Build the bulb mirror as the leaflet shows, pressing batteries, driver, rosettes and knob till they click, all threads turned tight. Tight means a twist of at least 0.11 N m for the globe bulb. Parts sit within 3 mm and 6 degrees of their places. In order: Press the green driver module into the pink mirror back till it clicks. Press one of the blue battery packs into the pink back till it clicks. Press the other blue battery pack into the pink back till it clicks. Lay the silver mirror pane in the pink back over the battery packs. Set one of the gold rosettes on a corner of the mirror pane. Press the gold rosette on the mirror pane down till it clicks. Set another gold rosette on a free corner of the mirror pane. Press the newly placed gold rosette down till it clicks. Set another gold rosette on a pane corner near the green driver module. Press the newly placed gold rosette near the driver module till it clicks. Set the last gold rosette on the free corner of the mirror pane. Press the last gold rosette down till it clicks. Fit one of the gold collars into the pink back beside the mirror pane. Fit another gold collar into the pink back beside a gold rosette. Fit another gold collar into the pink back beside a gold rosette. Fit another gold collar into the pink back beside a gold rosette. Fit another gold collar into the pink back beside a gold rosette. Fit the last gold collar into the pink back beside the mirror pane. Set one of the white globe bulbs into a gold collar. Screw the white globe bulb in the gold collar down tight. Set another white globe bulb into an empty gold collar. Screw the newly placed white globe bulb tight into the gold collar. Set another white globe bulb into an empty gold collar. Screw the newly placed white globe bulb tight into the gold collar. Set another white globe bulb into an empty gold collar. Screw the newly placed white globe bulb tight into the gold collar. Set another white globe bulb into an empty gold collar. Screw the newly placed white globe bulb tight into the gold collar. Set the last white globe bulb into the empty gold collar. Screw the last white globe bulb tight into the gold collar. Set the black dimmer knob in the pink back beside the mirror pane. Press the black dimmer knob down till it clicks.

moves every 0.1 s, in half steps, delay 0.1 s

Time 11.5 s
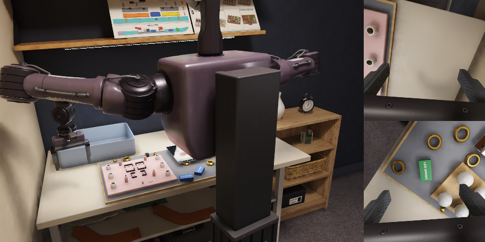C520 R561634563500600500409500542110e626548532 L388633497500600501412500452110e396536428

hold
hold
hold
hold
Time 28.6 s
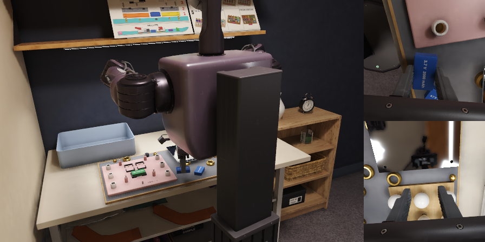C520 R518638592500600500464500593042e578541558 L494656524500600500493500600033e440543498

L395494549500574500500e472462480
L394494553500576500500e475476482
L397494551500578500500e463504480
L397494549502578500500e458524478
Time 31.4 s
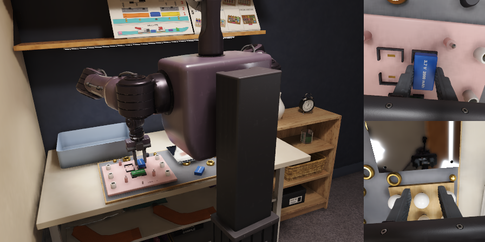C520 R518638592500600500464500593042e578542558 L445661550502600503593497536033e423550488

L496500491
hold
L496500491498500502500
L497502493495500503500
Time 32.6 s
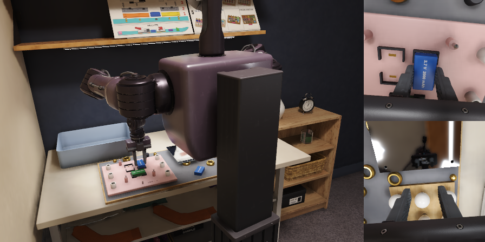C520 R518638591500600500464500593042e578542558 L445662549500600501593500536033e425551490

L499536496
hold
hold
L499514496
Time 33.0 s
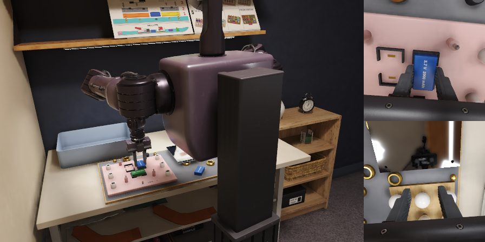C520 R518638591500600500464500593042e578542558 L445663549500600501593500536033e426552490

L499498496
L501494496
hold
hold
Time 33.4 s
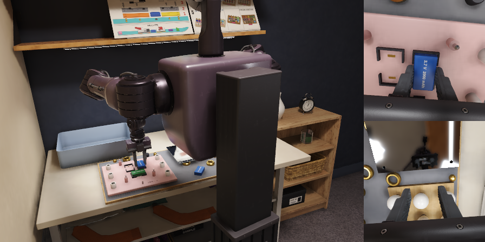C520 R518639592500600500464500593042e578542558 L445663549500600501593500536033e425551489

hold
R517498506 L501494496500500500510
R535498516 L501492496
R563498530e526496495 L501474496
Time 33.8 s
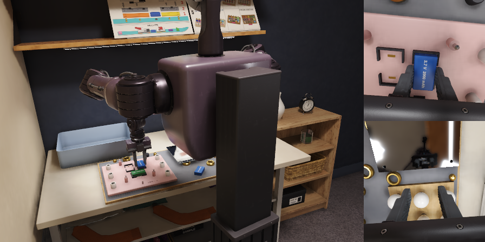C520 R519638593500600500464500593042e579542557 L445663549500600501593500536033e425551489

R579498540e528494494 L509456496500504500512
R568498533 L546460485498514500500
R544500522 L587474478498524500500
R520500511 L609488477500532500500
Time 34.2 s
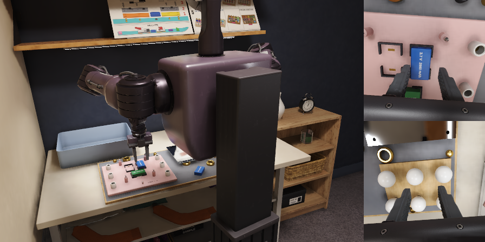C520 R534638600500600500464500593042e587541556 L449656548500600500595500532045e424547489

R506498501 L616500476500534500504
L619506473500534500500
L621506473500536500500
R499498496 L621506473500536500500e574504535
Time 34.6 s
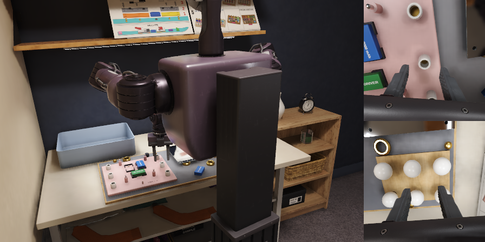C520 R536638602500600500464500593042e588541556 L474655544500600500600500507049e433546495

L618504475500534500505
L616504474500534500500
L610504475500532500500
L584504481500524500500e559520513
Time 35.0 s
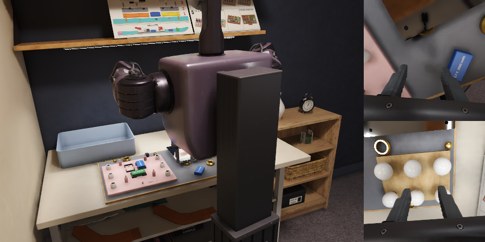C520 R537638602500600500464500593042e588541556 L501657538500600500598500480054e450547502

Re494504501 L552502487500516498500e536526506
L524498491500508498500e514518503
hold
hold
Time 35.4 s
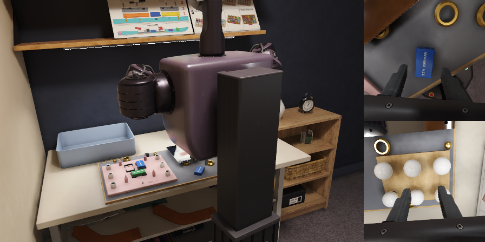C520 R536638602500600500464500593042e588541556 L515657536500600500594500467054e459551503

hold
hold
hold
L498516498
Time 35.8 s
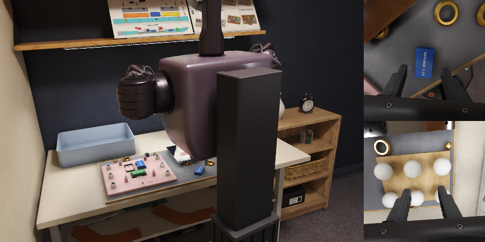C520 R536638602500600500464500593042e588541556 L515657536500600500594500467054e459551503

L498532498e508530500
L498538498e505544497
L498534498e499548494
L498522498e497540493
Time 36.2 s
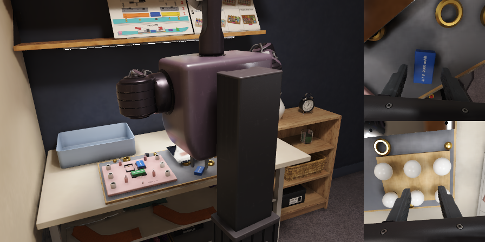C520 R536638602500600500464500593042e588541556 L515663536500600500594500467054e459557503

L498510498500500500460e501522496
L499502496500500500460e500508498
L501498496502500500460
hold
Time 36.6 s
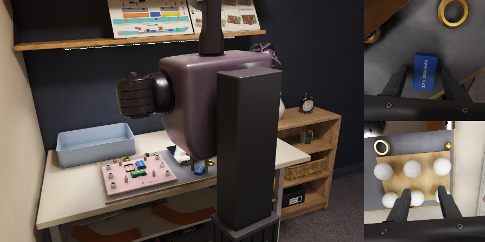C520 R536638602500600500464500593042e588541556 L514667536500600500594500467054e459562502

L500498498500500500500
L498498498500500500460
L498498498500500500490
L498498498500500500490
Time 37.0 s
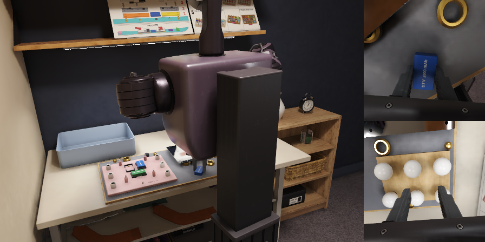C520 R536638602500600500464500593042e588541556 L515667536500600500594500467033e459562502

L498496498500500500490
L498480498
L490458498500498500500
L459442501500490500500
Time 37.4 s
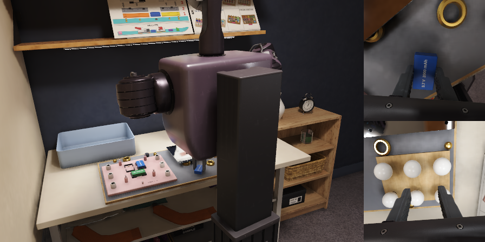C520 R536638602500600500464500593042e588541556 L514664536500600500594500467033e458561502

L423440506500480500500
L396460508500474500500
L381484509500472500500
L379494509500472500500
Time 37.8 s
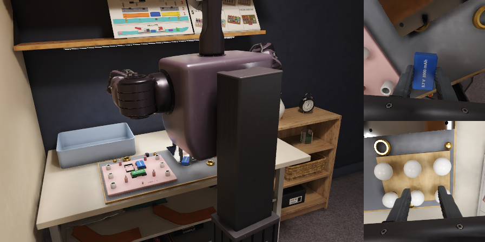C520 R536638602500600500464500593042e588541556 L496654538500600501598500482033e444554499

L379496509500470500500
L379496510500470500500
L379496510500470500500
L379494510500470500500
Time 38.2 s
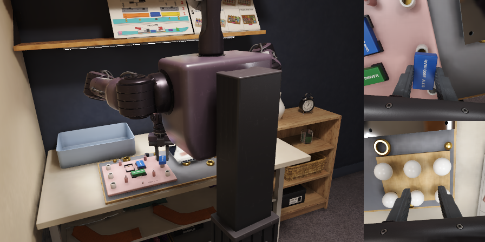C520 R536638602500600500464500593042e588541556 L469653540500600500600500505033e427553491

L379496510500470500500
L379496510500472500500
L388496508500474502500
L415496506500478502500e489496485
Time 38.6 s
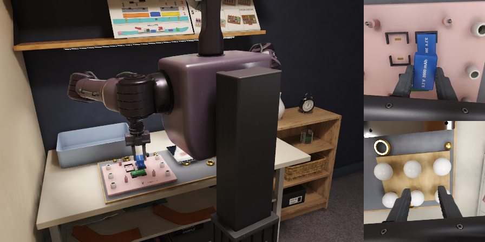C520 R536638602500600500464500593042e588541556 L442652543500600500596500527033e416552482

L446496503502486500500e493496494
L473496500502494500500e498498500
L492498498
hold
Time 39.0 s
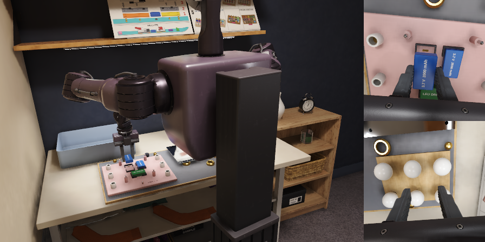C520 R536639602500600500464500593042e588541556 L432652544500600500593500536033e413551479

hold
L500516498502500498500
L502532500505500495500
L500536498505500495500
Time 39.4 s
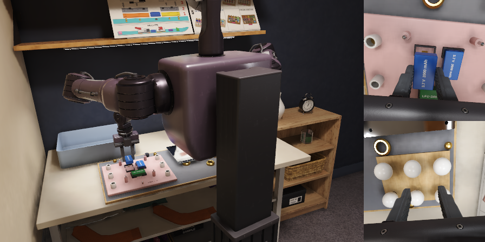C520 R536638602500600500464500593042e588541556 L432655544501600501593499536033e414552479

L500534498
L500524498
L502512498
L500502498
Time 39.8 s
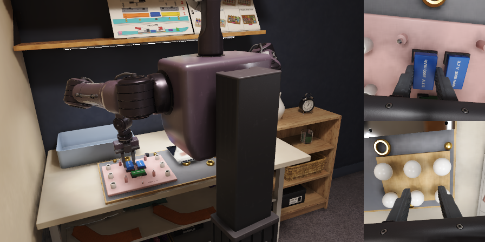C520 R536638602500600500464500593042e588541556 L432661545502600503593497536033e414556479

hold
L499500494
L498500491
L496500491
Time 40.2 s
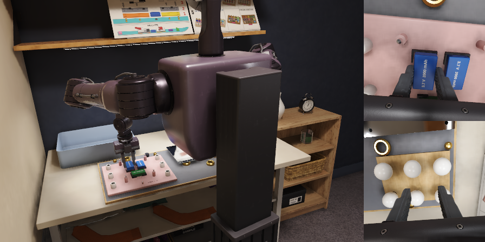C520 R536638602500600500464500593042e588541556 L432661544503600503593496536033e414556479

L495500493
L497502493498500502500
L497502493495500503500
L499502494495500503500
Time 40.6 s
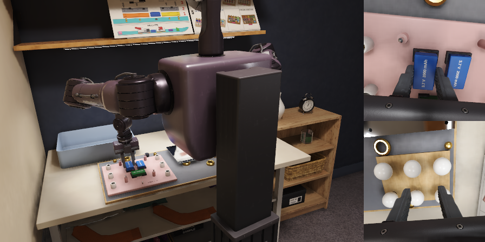C520 R536638602500600500464500593042e588541556 L432661544502600503593497536033e413556478

L501504496495500503500
L501510496
L501516496
L501522496
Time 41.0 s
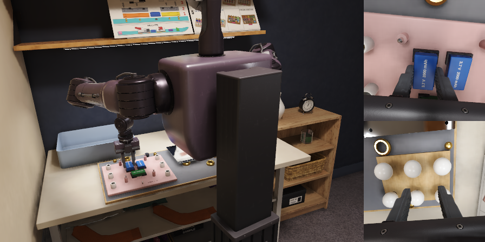C520 R536638602500600500464500593042e588541556 L432662544500600500593500536033e415556480

L499528496
L499534496
L499538496
L499538496
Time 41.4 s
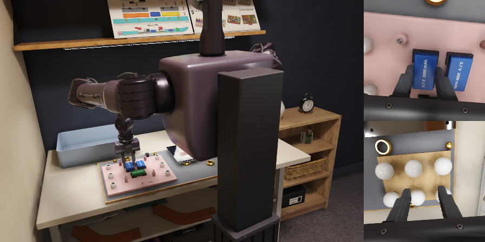C520 R537638601500600500464500593042e587541556 L432663544500600501593500536033e416557481

hold
hold
L499514496
L501498496
L501494496
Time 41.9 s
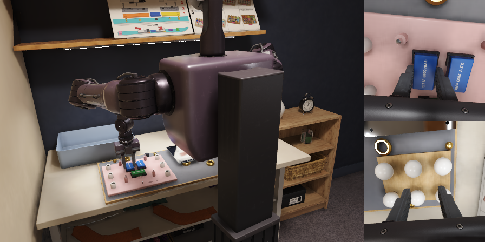C520 R537639602500600500464500593042e587541556 L432663544500600501593500536033e416558481

hold
hold
hold
R487498485499500506506 L500494498500500500510
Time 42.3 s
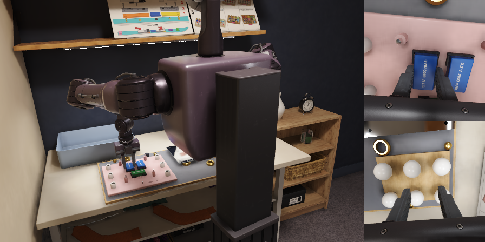C520 R536638602500600500464500593042e588541556 L432663544500600501593500536033e416557480

R469502473495500513520 L500492498
R448512456491500521500 L502474498498498500500
R432526444490500528521 L510452502498490500516
R442552448490500527500 L537446516495464497500
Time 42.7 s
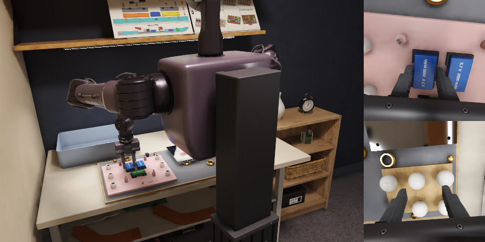C520 R529640597491599496464500593062e590543555 L432661544500600500593500536042e415556480

R457574462494500519500e489540504 L566454535489436494506e553498546
R476568480497500512500 L588478548488416491500e576508566
R493544494 L598502556488406489507e588524558
R500520498 L602510557491402486500
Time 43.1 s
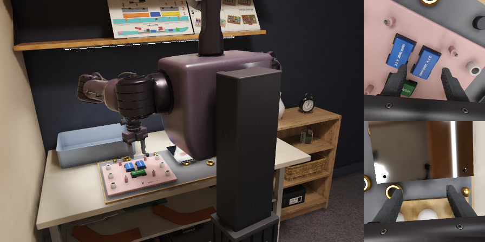C520 R520653589476597491464500593069e590550555 L445652552506600495569500573055e424555488

R499504496 L602510557495400485506
R499498494 L597510554499402484500
L589510552501410484500
L567506541501432488500
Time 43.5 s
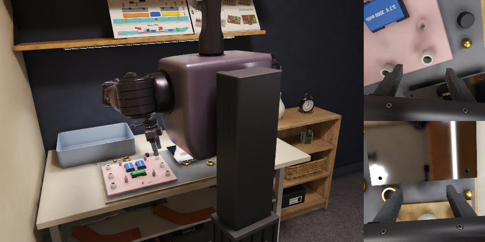C520 R520656589476597491464500593069e590552555 L468654566520598500500500600068e439563496

L543504526502456492500
L520500511503478497500
L504498499502494500503
hold
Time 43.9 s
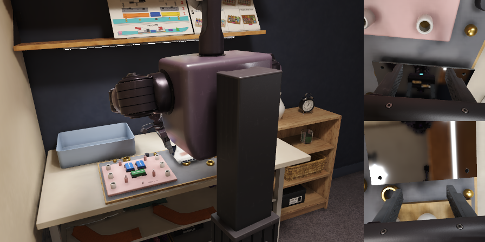C520 R520656589476597491464500593069e590552555 L479656573524597509464500593068e444568497

hold
hold
hold
hold
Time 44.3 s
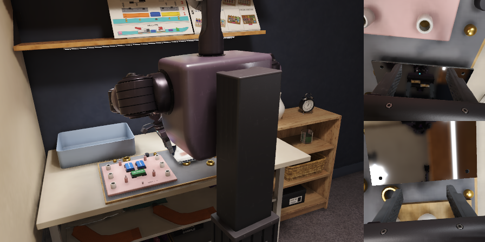C520 R520656589476597491464500593069e590552555 L478656573524597509464500593071e444568497

hold
hold
hold
L497498493
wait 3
